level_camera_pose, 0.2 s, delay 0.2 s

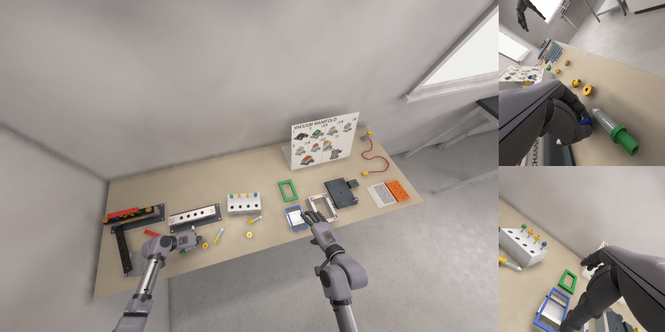R 255 759 101, -9 94 33, -25 -34 91, 96, tips 15 -12 123, 26 105 124, 5 106 125, -16 106 122, -40 102 103. L -291 947 66, -3 98 22, -99 0 -13, 14, tips 15 -31 124, 21 -58 126, 5 -62 125, -12 -43 56, -28 -40 51. Base. Head 0 62. Camera 968, 0 88 47, 100 0 0
R564690275491594533475466591096t500500500i500500500m500500500r500500500l500500500 L427737267497598522401500487014t500500500i500500500m500500500r500500500l500500500 B500500500 E500500

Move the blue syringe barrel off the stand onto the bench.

L421728262498599516401500488000t501491498i500505498m500503499
